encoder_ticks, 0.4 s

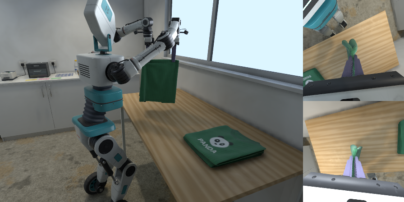R joints 125 20 -99 53 -63 105 -107, 551 -163 1189, 7 9 -99, -60 -79 -12, 8. L joints 132 -4 -91 65 124 -107 34, 399 -48 1190, 8 9 -99, 61 79 12, 7. Torso joints 335. Base. Camera -437 -1062 1338, 61 71 -34, 76 -65 0
3467,2281,923,2655,1328,3247,834,8,3550,2004,1010,2783,3461,830,2432,7,335,0,0,2048

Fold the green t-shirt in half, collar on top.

3496,2341,926,2783,1337,3181,1027,8,3573,2060,987,2852,3432,841,2291,4,336,0,0,2048
